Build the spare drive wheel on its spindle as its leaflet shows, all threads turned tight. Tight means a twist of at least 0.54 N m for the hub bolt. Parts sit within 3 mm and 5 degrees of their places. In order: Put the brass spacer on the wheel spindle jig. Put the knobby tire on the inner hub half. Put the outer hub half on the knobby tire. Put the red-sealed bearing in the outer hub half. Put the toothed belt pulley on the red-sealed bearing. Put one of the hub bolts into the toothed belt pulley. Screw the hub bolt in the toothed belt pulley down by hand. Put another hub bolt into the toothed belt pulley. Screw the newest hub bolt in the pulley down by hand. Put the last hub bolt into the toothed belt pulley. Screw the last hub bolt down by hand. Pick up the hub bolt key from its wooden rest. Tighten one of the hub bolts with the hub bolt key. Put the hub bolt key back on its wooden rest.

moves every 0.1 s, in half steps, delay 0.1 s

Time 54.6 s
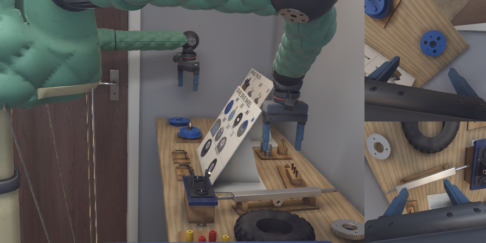C514 R570599568499600500402499482080e542491455 L507601813500600500444500583110e387542770

R524558412501474498500
R522556416500474500500
R523558418498476499500
R521560428498476499500
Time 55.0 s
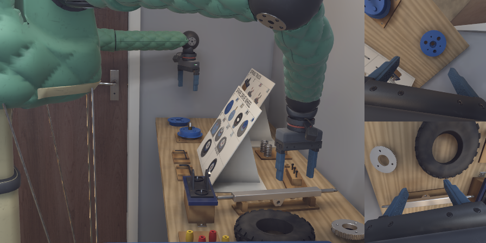C514 R576613549500600500407500463080e534494447 L507600813500600500444500583110e387542770

R512554453501480498500
R505544474501486498500
R500524489500492500500
hold
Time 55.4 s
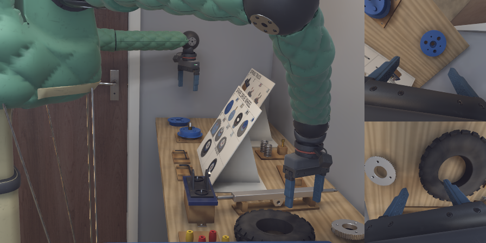C514 R579623542499600500412500453080e534495447 L507601813500600500444500583110e387542770

hold
hold
hold
hold
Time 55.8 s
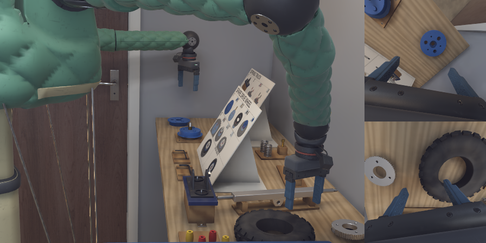C514 R579623542500600500412500453080e534495447 L507600813500600500444500583110e387542770

hold
R496498505
hold
R497496503
hold
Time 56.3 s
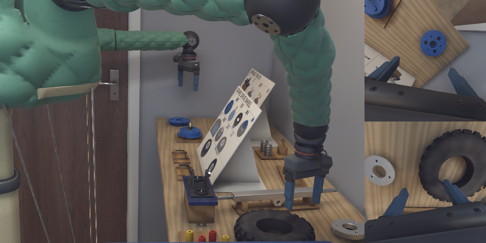C514 R578623542500600500412500453080e534495447 L507601813500600500444500583110e387542770

hold
R488514497
R483530494e515514515
R485534495e518518519
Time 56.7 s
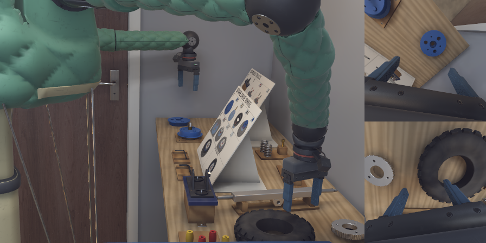C514 R577627542500600500412500453080e535496448 L507601813500600500444500583110e387542770

R490530498
R496526500
R496526500
R497524501
